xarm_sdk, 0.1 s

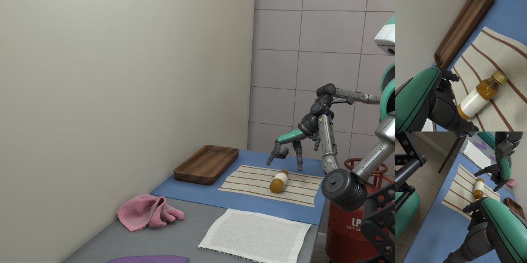R 337 -199 97, -1 1 -100, 11 99 1, 70, tips 15 -11 123, 16 104 124, 6 44 75, -10 40 66, -21 38 61. L 422 55 81, 2 25 -97, -100 8 0, 67, tips 15 8 124, 16 -104 124, 6 -44 75, -10 -40 66, -22 -39 60. Base. Camera 168 1478 584, 36 -89 -26, -92 -38 2
right.set_servo_cartesian([336.8, -199.4, 97.0, 179.6, -0.5, 173.6])
right.set_gripper_position(616)
right.move_thumb(15.2, -10.9, 123.4)
right.move_index(15.6, 103.8, 124.4)
right.move_middle(6.1, 43.6, 74.5)
right.move_ring(-10.2, 40.2, 66.3)
right.move_little(-21.1, 38.3, 61.1)
left.set_servo_cartesian([421.9, 54.7, 80.9, -179.8, 14.4, -94.8])
left.set_gripper_position(590)
left.move_thumb(15.1, 8.0, 123.8)
left.move_index(15.5, -103.8, 124.4)
left.move_middle(6.0, -43.5, 74.7)
left.move_ring(-9.8, -40.4, 66.1)
left.move_little(-21.5, -38.7, 59.8)
base.move(0.0, 0.0, 0.0)

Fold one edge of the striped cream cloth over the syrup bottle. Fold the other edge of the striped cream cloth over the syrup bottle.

right.set_servo_cartesian([335.8, -190.0, 95.6, 179.6, -0.5, 173.6])
right.set_gripper_position(480)
right.move_thumb(15.3, 0.6, 124.1)
right.move_index(15.6, 91.7, 125.0)
right.move_middle(6.4, 43.4, 74.8)
right.move_ring(-10.3, 40.4, 66.1)
right.move_little(-20.7, 38.6, 59.3)
left.set_servo_cartesian([414.7, 62.2, 81.4, -180.3, 13.6, -100.1])
left.set_gripper_position(428)
left.move_thumb(15.1, -6.2, 124.3)
left.move_index(15.5, -92.0, 125.0)
left.move_middle(6.0, -43.2, 74.8)
left.move_ring(-9.9, -40.6, 66.1)
left.move_little(-21.3, -38.7, 60.3)
base.move(0.1, 0.0, 0.0)
